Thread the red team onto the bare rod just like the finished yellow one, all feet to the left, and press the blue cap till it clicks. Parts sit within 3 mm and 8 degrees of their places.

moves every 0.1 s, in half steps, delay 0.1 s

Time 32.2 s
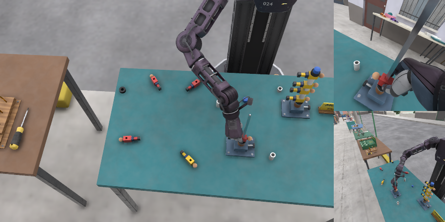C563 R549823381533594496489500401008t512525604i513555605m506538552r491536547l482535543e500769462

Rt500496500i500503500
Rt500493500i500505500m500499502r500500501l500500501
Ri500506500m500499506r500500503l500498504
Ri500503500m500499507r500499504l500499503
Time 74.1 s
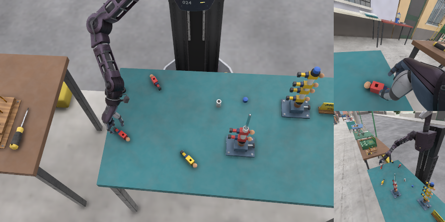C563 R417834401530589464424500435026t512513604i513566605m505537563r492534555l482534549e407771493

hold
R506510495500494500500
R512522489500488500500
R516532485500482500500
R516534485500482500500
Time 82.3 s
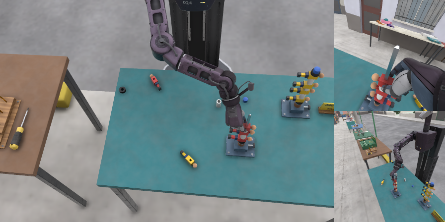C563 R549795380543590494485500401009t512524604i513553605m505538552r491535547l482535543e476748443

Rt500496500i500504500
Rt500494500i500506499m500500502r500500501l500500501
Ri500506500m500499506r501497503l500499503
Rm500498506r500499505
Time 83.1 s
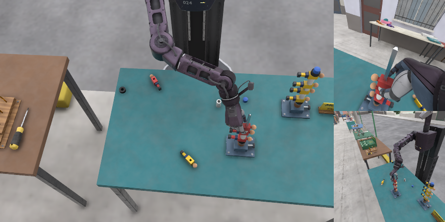C563 R547793381543590493485500401029t513511604i513568605m505536561r492534552l482534548e471747442

R410466509500476494500r500500502l500500501
R410484515500466494500
R420512525500462494500r500500502
R435548538502462496500
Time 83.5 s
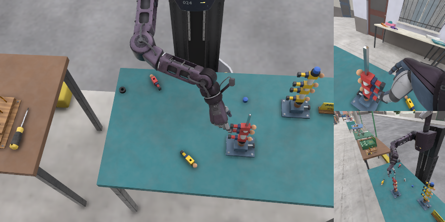C563 R533789382545589499498500400035t513507604i513572605m505536562r492534554l481534549e456746443

R446572550502466496500
R457588559500470497500e438536533
R466590567500476497500
R477590573500482500500
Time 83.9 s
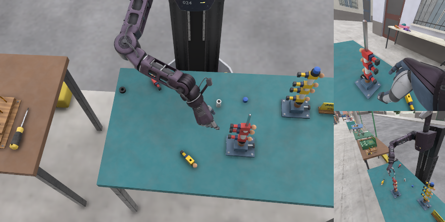C563 R520803392547588511523499403035t513506604i513572605m505536562r492534555l481534549e439753450

R488586582501488501500
R501578589500494503500
R513570597498500504500
R524562600500508506500
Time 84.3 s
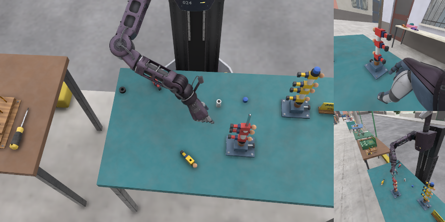C563 R518817406545588514530500405035t513506604i513572605m505536562r492534555l481534549e435762455

R534554599500514506500
R540546588498516504500e524572543
R542542572498514504500
R536536548498510504500
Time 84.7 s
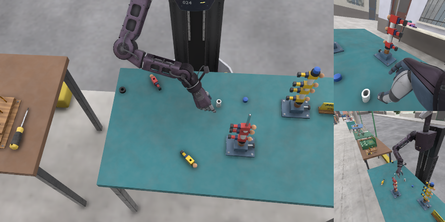C563 R524829425543590509522500402035t513506604i513572605m505536562r492534555l481534549e438780466

R529532528
R517520512
hold
hold
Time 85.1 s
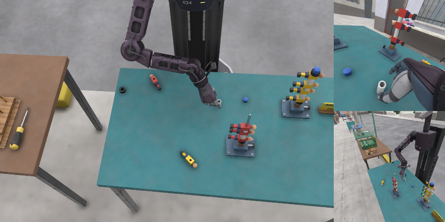C563 R529834430542590508519500402035t513506604i513572605m505536562r492534555l481534549e441784469

R501500501
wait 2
R506524503t500513500i500488500l501499501
R510548505
R510550505t500512500i500488500
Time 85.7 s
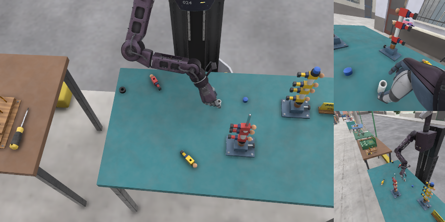C563 R529837431542590508519500402026t513512604i513565606m505536562r492534555l482533550e443786470

R507530502t500509500i501488500
R503512500t500509500i500494500
Rt500505500i500494500
Rt500502499i500494498m500500499r500500499l500500499
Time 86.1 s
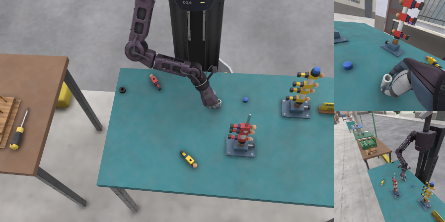C563 R530842431542590508519500402009t513524605i513554606m505536562r492534556l482533550e444788471

Rm500500498r500500498l500500498
Rt500504499i501493498m500500497r500500497
Rt500506499i501495499l500500498
Rm500500498r500500498
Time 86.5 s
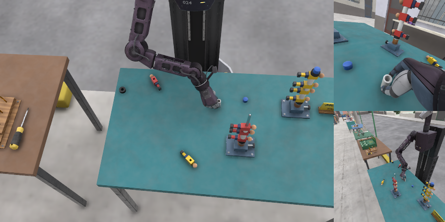C563 R530842431542590508519500402009t513522604i513551605m506537560r492534554l482533548e444788471

R501488501t500505499m500500498r500501498l500501499
R501464501500502500500
R506432492500506503500e497478476
R518406478500516506500e513472461
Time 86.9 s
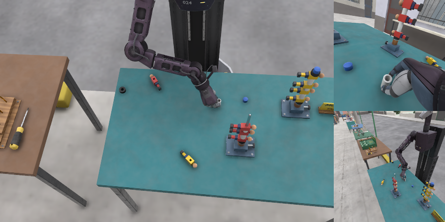C563 R530840431542590508518500402009t513523604i513552605m506537558r492534551l482534547e444787471

R527394461500518506500e530464450
R530392450500514506500e535458446
R524396440500508503500e530450445
R518400434e523444446
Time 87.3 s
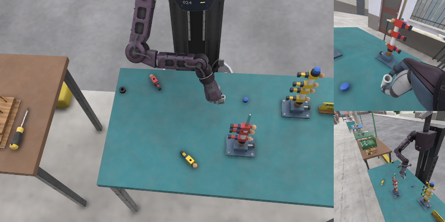C563 R534819424540592503508500400009t513523604i513552605m506537558r492535551l482534547e449778460

R513400428500500500500e519438450
R511402427499498499500e517434454
R509404427499496499500
R509404427499496499500
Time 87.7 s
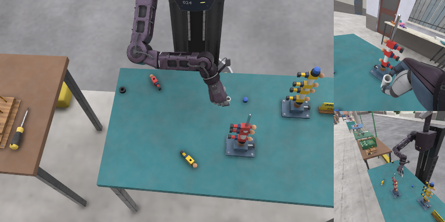C563 R536800410540592503508500400009t513523604i513552605m506537558r492535551l482534547e452766451

R507404425500496497500
R509404424500496497500
R509404424500496497500
R511404427499496499500
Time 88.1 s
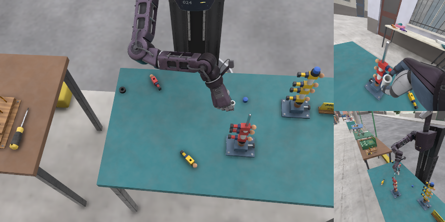C563 R537784397541591505511500401009t513523604i513552605m506537558r492535551l482534547e456757446

R514408430499496499500
R518416437499496499500
R522432453
R525452468499498499500
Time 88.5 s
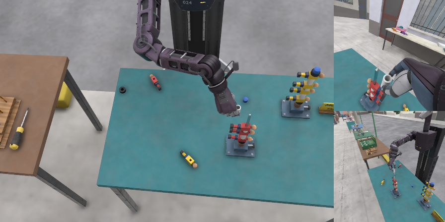C563 R540765382542590506514500401009t513523604i513552605m506537558r492535551l482534547e466742441

R522472485
hold
hold
hold
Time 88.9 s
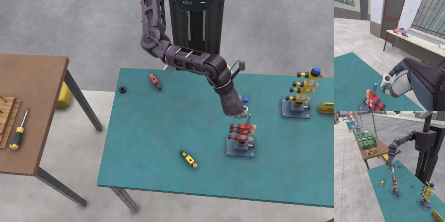C563 R544760379542590506515500401009t513523604i513552605m506537558r492535551l482534547e470739441

hold
hold
R514500503e506492500
R525502504501500499500t501505499l500500499e516486499
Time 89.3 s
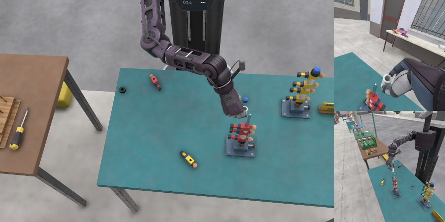C563 R544760379542590506515500401009t513523604i513552605m506537558r492535551l482534547e471739441

R532504506500500497500e520486498
R531508507e518492499
R521512505e508492500
R511514503e501496501
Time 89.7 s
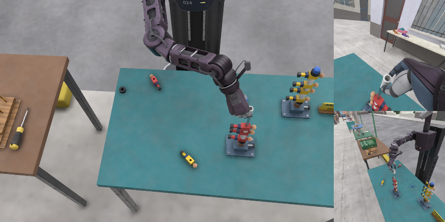C563 R549762380544590506515500401009t513523604i513552605m506537558r492535551l482534546e474737441

R504516502e501498499
R501518501e497500500
R501526501e494498500
R500538503e492500500
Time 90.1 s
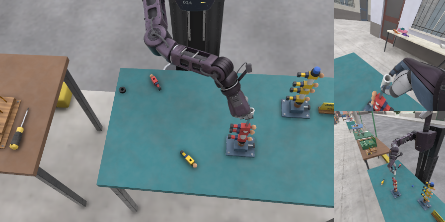C563 R550766380544590506515500401009t513523604i513552605m506537558r492535551l482534546e473736441

R500562503e496508498
R500584503e499526501
R501586501e500534506
R501568501
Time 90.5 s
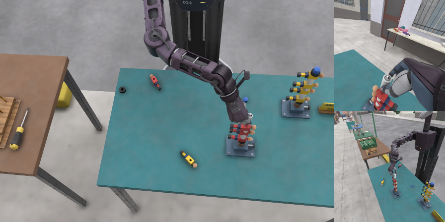C563 R550780380544590506515500401009t513523604i513552605m506537558r492535551l482534546e473740441

R501544501
R500528503
hold
hold
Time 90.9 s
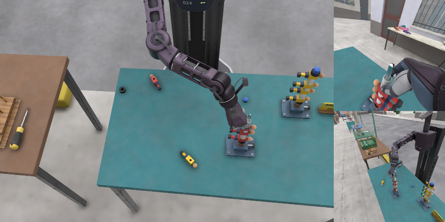C563 R550786380544590506515500401009t513523604i513552605m506537558r492535551l482534546e473743442

R501500501
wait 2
R501498501t500503500i500498500
R501496501t500499500i500499500
Rt500498500i500502500
Rt500496500i500504500
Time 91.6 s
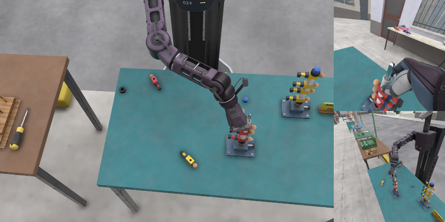C563 R550786380544590506515500401010t513522605i513552606m506537558r492535551l482534546e473744442

R500498503t500494500i500509500m500500501r500500501l500500501
Rt500497500m500500502r500500502
Rl500500501
Rm500500503r500500502l500500501
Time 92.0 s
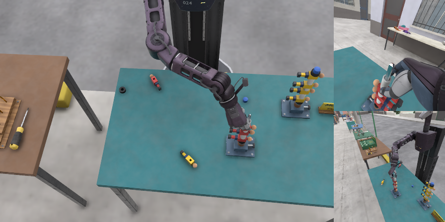C563 R550786380544590506515500401019t513517605i513560606m506536559r492535552l482534547e473744442

R490494501t499496500i499505500m500500503l500500501
R467488500r500500502l500500501
R438490503500498500500l500500501
R410504515500496500500r500499501l501499502
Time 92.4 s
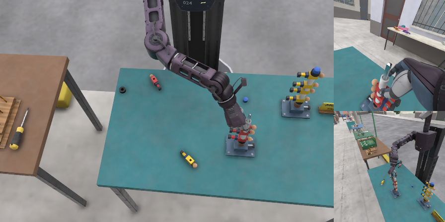C563 R546785379544590506515500401024t512514605i512565606m506536562r492534554l481534548e467743441

R396520528501494499500t500499500r500499501l501499502
R394534538501492499500e386518524
R399542544501490499500e393518531
R405546550500492500500
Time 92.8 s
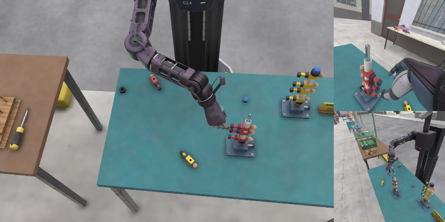C563 R527789384544589508518500402026t512513605i512566606m506536562r492534556l482533550e446746445

R407550553500494500500
R410550556500494500500
R413554559
R418554562503496500500
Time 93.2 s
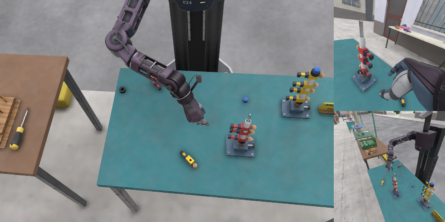C563 R511797393544589509522499402026t512513605i512566606m506536562r492534556l482533550e432751452

R421556565
R422556569e431514564
R425556572500500500500e435514568
R428554575e441514571
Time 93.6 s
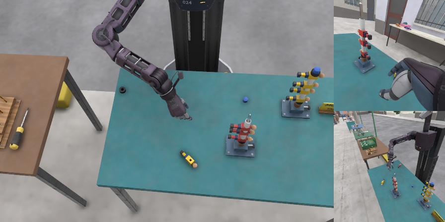C563 R495808405544589511524500403026t512513605i512566606m506536562r492534556l482533550e418755464

R430554578500504500500e443514577
R432552579500506503500
R432548582500506503500
R430544584500508503500
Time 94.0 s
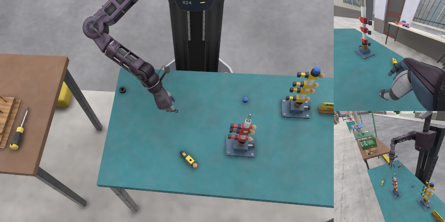C563 R479819421543590509521500402026t512513605i512566606m506536562r492534556l482533550e405758482

R429538588498510504500
R429532588500512506500
R427526586500514508500
R426522588501516510500
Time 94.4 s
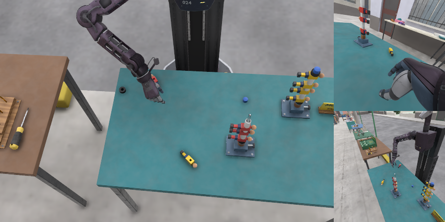C563 R465826437541591506514500401026t512513605i512566606m506536562r492534556l482533550e397757500

R429520582500516511500
R436522575500516508500
R450524557498512507500
R467528538500508506500
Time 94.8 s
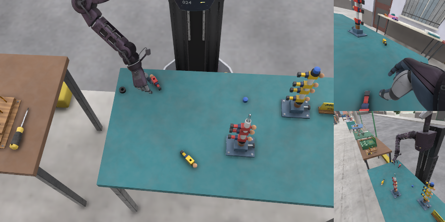C563 R451831453536593501504500400026t512513605i512566606m506536562r492534556l482533550e394751513

R484524521
R495514507501502501500
R500504500
hold
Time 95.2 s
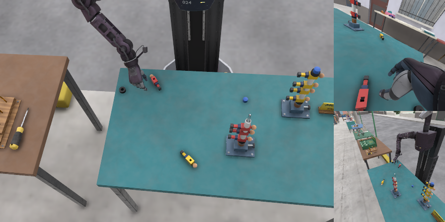C563 R448834456534594500501500400026t512513605i512566606m506536562r492534556l482533550e394752515

hold
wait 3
R503500497
hold
hold
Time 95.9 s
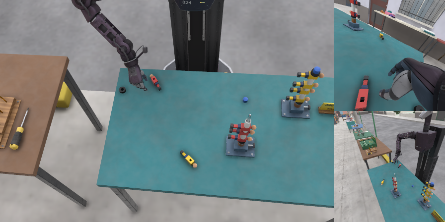C563 R448834456534594500501500400026t512513605i512566606m506536562r492534556l482533550e394752515

hold
R524500500
R551502499
R582510498e521552475
R589520496
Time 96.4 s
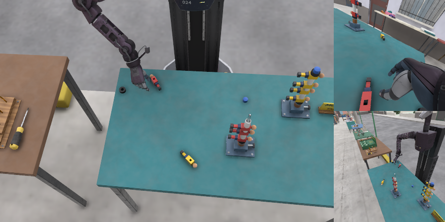C563 R454835456534594500501500400026t512513605i512566606m506536562r492534556l482533550e396757513

R574540494
R540556496
R500548489
R471528478
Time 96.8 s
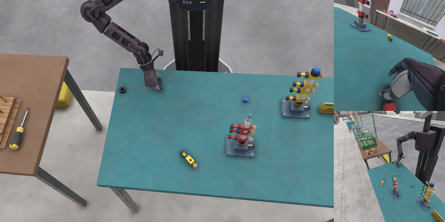C563 R465843455534594501501500400026t512513605i512566606m506536562r492534556l482533550e401768509

R453508473
R449502477
R447500489
R445500499
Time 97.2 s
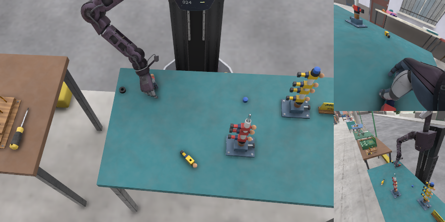C563 R457845451535594501501500400026t513513605i512566606m506536562r492534556l482533550e399764509

R447500513
R451498524
R458500537
R467498541
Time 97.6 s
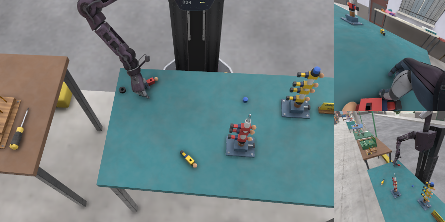C563 R448845453535594500501500400026t513513605i512566606m506536562r492534556l482533550e397760512

R477492534
R486482524500502500500
R495460518500506500500
R502442523500510500500
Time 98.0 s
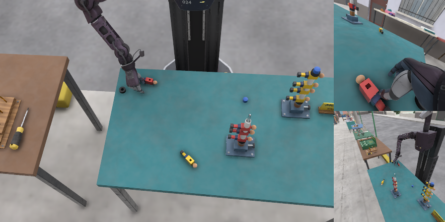C563 R442844459535594500501500400026t513513605i512566606m506536562r492534556l482533550e395756518

R508444539500516497500
R512458551500520494500
R514480550499520493500
R511496539499516496500
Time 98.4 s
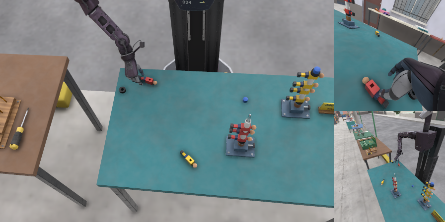C563 R443833467536593496489500401026t513513605i512566606m506536562r492534556l482533550e392746522

R509504522500510497500
hold
hold
R501500499500500500500
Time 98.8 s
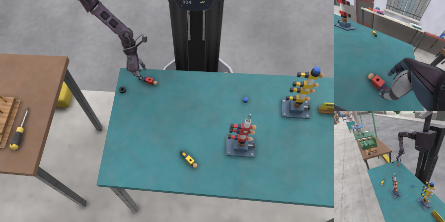C563 R445834471538592494483500401026t513513605i512566606m506536562r492534556l482533550e392746523

hold
hold
R506508495500508500500e502512496
R512518492500516500500
R519530488500526500500
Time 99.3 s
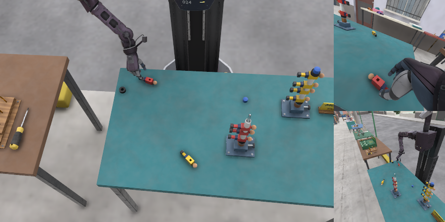C563 R445834471538592493482500402026t513513605i512566606m506536562r492534556l482533550e392746523

R522536488500530500500
R522536488500528500500
R517532489501522501500
R510526493501514501500
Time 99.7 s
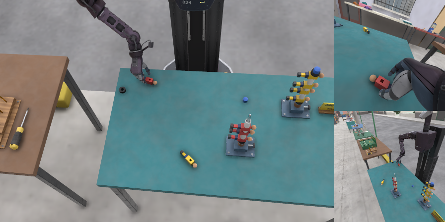C563 R449841468536592486463500407026t513513605i512566606m506536562r492534556l482533550e397760523

R506518497
R503510500
hold
hold
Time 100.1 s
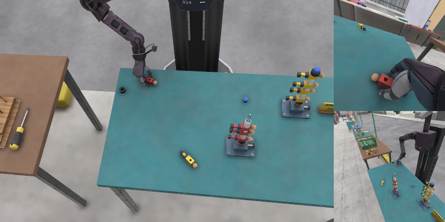C563 R449844468535592485459500409026t513513605i512566606m506536562r492534556l482533550e398763524

R501500499
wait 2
Rt500512500i500487500
hold
Rt500512500i500492500
Rt500505500i501495500
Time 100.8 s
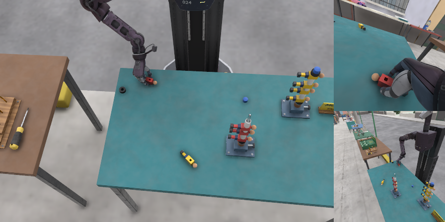C563 R449844468535592485459500409011t513523605i512555606m506536562r492534556l482533550e398763524

Rt500502499i501494498
Rt501508497i502486496m500500498r500501498l500500499
Rt502515495i503482494m500500497r500500497l500500498
Rt502518494i503483494l501500498
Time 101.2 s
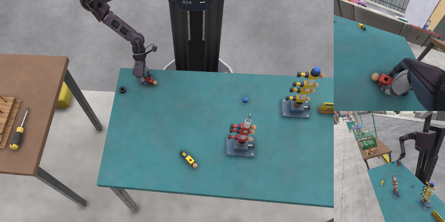C563 R449844468535592485460500409009t512523605i513552605m506537561r492534555l482533549e398763524

Rt502519493i503483493m500500497r500500498l501500498
Ri503482493r500500498l501500498
Rm500500497r500500498l500500498
R501496499t502518494r500500498l500500498
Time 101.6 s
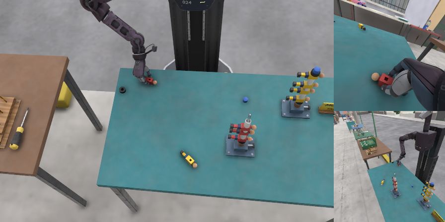C563 R449844468535592485460500409008t513524604i514552605m506537558r492534552l483533547e398763524

R504476496m500500497r500500498l500500498
R510452488t503518494r500500498
R527434467499496501500
R545428445499490501500m500501498r500501498l500501499
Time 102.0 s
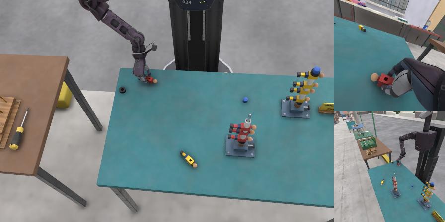C563 R450839466535592485460500409008t512524604i515552606m506537554r492533549l482533545e397760522

R561428427499488499500
R565434420499486499500
R568440418499486499500e521536437
R568442418500486500500e527538426
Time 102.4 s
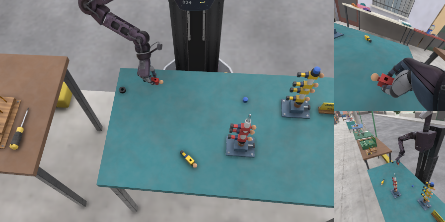C563 R461826453536592487467500406008t512524604i515552606m506538553r492534548l482534544e399765513

R571442418500488500500t504518494r499501499l500501499e533538418
R571442418500488500500
R570444419499488499500
R570444419499488499500
